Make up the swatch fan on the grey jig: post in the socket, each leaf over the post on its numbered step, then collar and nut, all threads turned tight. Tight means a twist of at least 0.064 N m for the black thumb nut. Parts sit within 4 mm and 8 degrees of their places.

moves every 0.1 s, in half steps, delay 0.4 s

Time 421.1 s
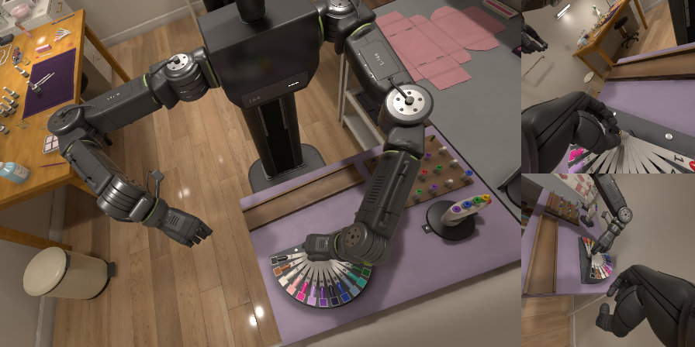C559 R430650299500600500592500461006t515526591i515553592m505537562r492534556l482533550e357609360 L501685293500600500597500478016t513477604i520449606m506446605r491464547l482465543e553624350

L499496506499394504500t500502500m500497500r500502505l500502505e505382497
L499496506499416506500l500501503e469382486
L501496504499432504500l500500502e454402486
L501498504501438502500r500500502l501500501e471450493
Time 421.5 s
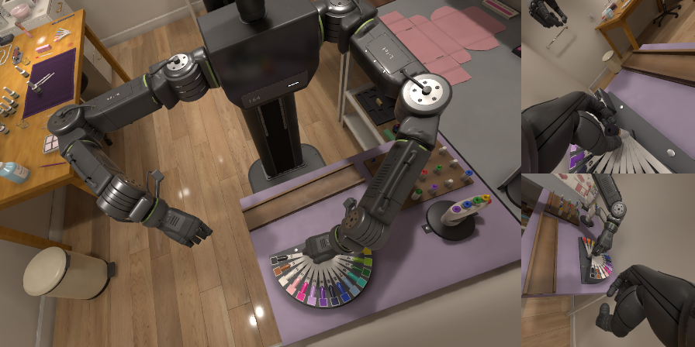C559 R430650299500600500592500461006t515526591i515553592m505537562r492534556l482533550e357609360 L501686292502600500595498530023t513480604i520446606m506443605r491464547l482465543e565616354

L500500506502426500500e506514501
L501498502500402500500r500500502l500500501
L500496498496378501500l500500501e501574494
L501494496496366501500r500500502l500500501
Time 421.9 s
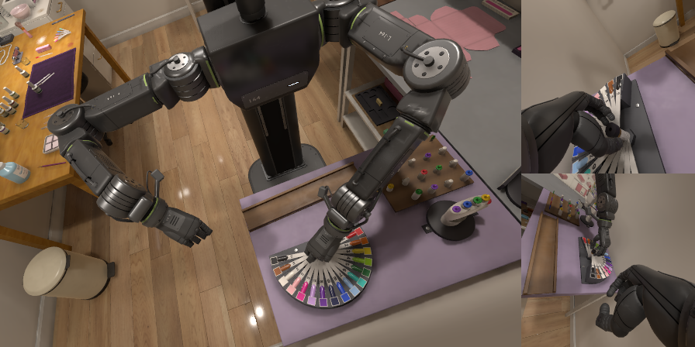C559 R430650299500600500592500461006t515526591i515553592m505537562r492534556l482533550e357609360 L501685292501600499571500570028t513481604i520440606m506440605r491466552l482467547e561600352

L499496498496364501500l500500501
L500496500498364500500l500500501e408512466
Re501498496 L500498502499390498500t500495500i500506500m500505500l501500502e401484468
L501496502499434498500e425472479
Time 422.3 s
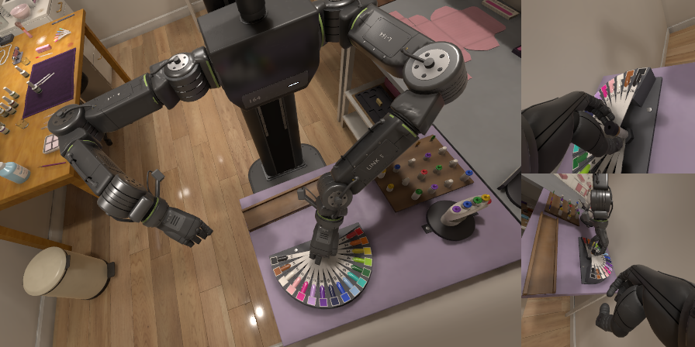C559 R431650299500600500592500461006t515526591i515553592m505537562r492534556l482533550e357609360 L501686293500600501515499599028t513481604i520440606m506440605r491466554l482467548e561608351

Lt500495500i499506500m500505500e461474492
Lt500496500i499506500m500505500
Lt500498500i500506500m500503500e490486499
Lt500499500i500502500m500501500
